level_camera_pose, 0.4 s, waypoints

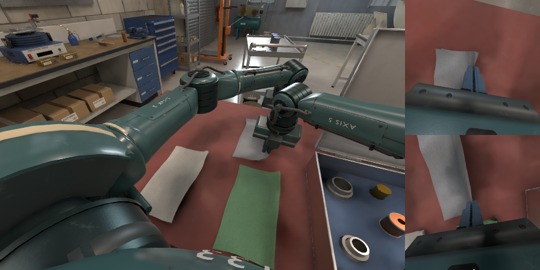R 206 374 376, 6 96 26, 92 4 -38, 2. L 276 374 542, 5 96 26, 92 6 -39, 2. Base. Head 43 40. Camera 418, 0 64 77, 100 0 0
R552593344506596526592504462002 L569593385505596526592506461002 B500500500 E500500

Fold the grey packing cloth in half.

R554598343510596525592500462003 L572598384509597525592501461003
